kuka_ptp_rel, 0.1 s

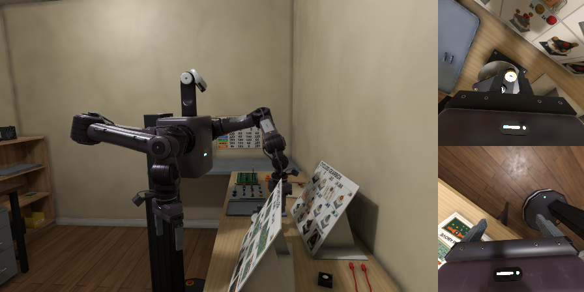R joints 70 137 -78 138 -78 8 -143, 161 -466 145, 0 0 -100, -84 55 0, 110. L joints 104 2 -114 85 -68 16 32, 469 -36 98, 0 0 -100, 63 -77 0, 31. Torso joints 690. Base. Camera 536 -1143 545, -28 95 -15, 96 28 -3

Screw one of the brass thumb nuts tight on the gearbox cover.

R: PTP_REL {A1 0.01, A2 0.07, A3 0.20, A4 0.03, A5 -0.13, A6 0.16, A7 0.00}
L: PTP_REL {A1 -0.32, A2 0.32, A3 0.67, A4 -0.07, A5 -0.66, A6 -0.27, A7 10.80}
SET_torso({t1 -0.9})
